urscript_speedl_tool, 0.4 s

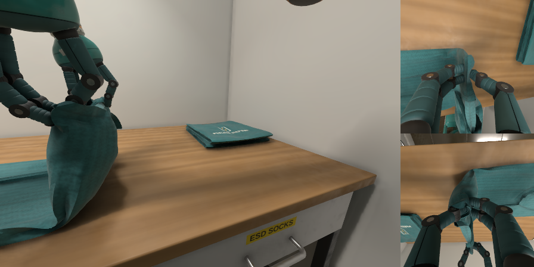R -180 20 186, -9 97 24, -94 0 -35, 0, tips 0 -8 142, 12 10 144, -12 8 144. L -255 20 378, 19 97 17, 92 -23 30, 4, tips 0 11 143, 12 -10 144, -12 -9 144. Base. Head 0 15. Camera 183, 0 26 97, 100 0 0

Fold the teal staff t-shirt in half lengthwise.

speedl(in_tool([-0.026, 0.111, -0.097, 0.01, -0.10, 0.00]), a=5) # right
rq_move(255) # right
set_thumb([0.000, 0.000, 0.000]) # right
set_index([0.000, 0.000, 0.000]) # right
set_middle([0.000, 0.000, 0.000]) # right
speedl(in_tool([0.006, -0.083, -0.123, -0.19, 0.07, 0.04]), a=5) # left
rq_move(255) # left
set_thumb([0.000, 0.000, 0.000]) # left
set_index([0.000, 0.000, 0.000]) # left
set_middle([0.000, 0.000, 0.000]) # left
set_base([0.000, 0.000, 0.000])
set_head([0.00, 0.00])
